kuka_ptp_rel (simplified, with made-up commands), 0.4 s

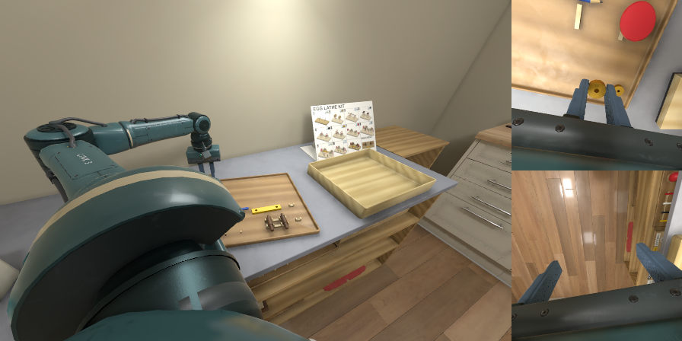R joints 126 22 -105 78 -57 97 -126, 479 -95 334, 0 0 -100, 0 100 0, 110. L joints 81 116 -88 99 93 -83 50, 212 625 105, 0 0 -100, -92 39 0, 24. Torso joints 371. Base. Head 57 34. Camera 77 74 497, 45 69 -57, 84 -54 0

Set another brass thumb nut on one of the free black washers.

R: PTP_REL {A1 -0.05, A2 -0.08, A3 -0.02, A4 -0.12, A5 -0.01, A6 0.01, A7 -0.05}
L: PTP_REL {A1 0.01, A2 -0.08, A3 -0.03, A4 -0.08, A5 0.00, A6 0.00, A7 -0.01}
L: GRIP(0.2)
SET_base({forward -4.8, left 2.1, turn_left 0.80})
